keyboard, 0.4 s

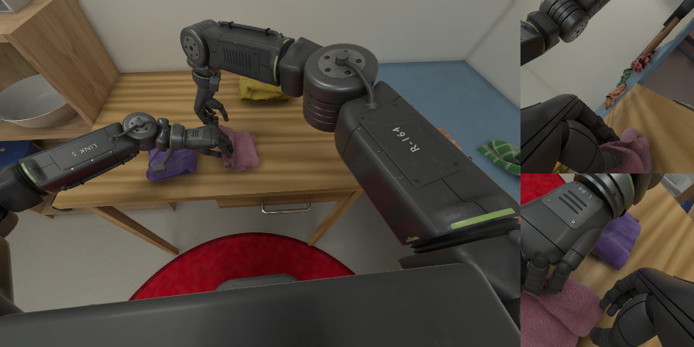R -113 405 436, 49 87 5, -87 49 -8, 23, tips 12 22 104, 18 58 105, 3 58 105, -11 55 103, -23 57 92. L -87 429 335, 53 84 13, -84 54 -3, 6, tips 10 -25 104, 18 -43 106, 3 -43 108, -11 -40 103, -24 -40 92. Base. Head -6 57. Camera 1264, 0 84 54, 100 0 0

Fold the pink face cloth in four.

R> d22 r18 w2 j7 z9 thumb 0 -2 0 index 0 2 0 middle 0 1 0 ring 0 2 0 little 0 2 0 L> x6
